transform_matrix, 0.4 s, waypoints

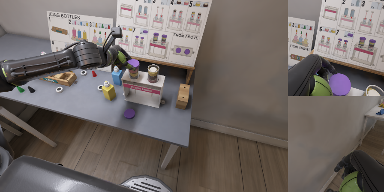R 519 -453 1048, 57 20 -80, 32 -95 0, 26, tips 15 18 124, 15 75 126, 6 43 74, -10 40 66, -21 39 59. L 530 195 1013, 35 -56 -75, -85 -53 0, 32, tips 15 -14 124, 14 -77 126, 6 -45 63, -10 -43 56, -22 -42 51. Base. Head 15 52. Camera 94 19 1394, 59 16 -79, 26 -96 0
right matrix: 0.756 0.318 0.572 0.519 0.251 -0.948 0.195 -0.453 0.605 -0.004 -0.796 1.048; gripper: 0.026; thumb: 0.015 0.018 0.124; index: 0.015 0.075 0.126; middle: 0.006 0.043 0.074; ring: -0.010 0.040 0.066; little: -0.021 0.039 0.059
left matrix: 0.395 -0.850 0.348 0.530 -0.643 -0.526 -0.557 0.195 0.657 -0.004 -0.754 1.013; gripper: 0.032; thumb: 0.015 -0.014 0.124; index: 0.014 -0.077 0.126; middle: 0.006 -0.045 0.063; ring: -0.010 -0.043 0.056; little: -0.022 -0.042 0.051
base: 0.000 0.000 0.000
head: 0.268 0.916

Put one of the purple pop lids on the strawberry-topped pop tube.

left matrix: 0.395 -0.850 0.348 0.529 -0.643 -0.526 -0.557 0.195 0.656 -0.004 -0.754 1.011; gripper: 0.018; thumb: 0.015 -0.022 0.124; index: 0.016 -0.069 0.125; ring: -0.011 -0.044 0.055
head: 0.271 0.914
